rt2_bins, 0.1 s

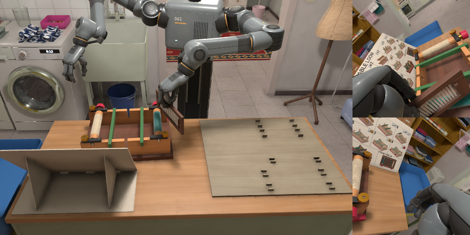R 501 -449 220, 0 0 -100, 93 -36 0, 48, tips 16 14 123, 26 79 124, 6 79 124, -13 40 67. L 625 2 226, 1 0 -100, -64 77 -1, 4, tips 17 -38 123, 25 -58 125, 6 -59 124, -14 -42 56. Base. Camera 1520 219 839, -79 -16 -60, -21 98 1

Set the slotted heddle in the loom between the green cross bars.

0 128 128 128 128 128 128 128 128 128 128 128 128 128 128 128 128 128 128 128 129 107 127 128 128 117 255 128 128 128 128 128 128 128 128 128 128 128 128 128 128 128
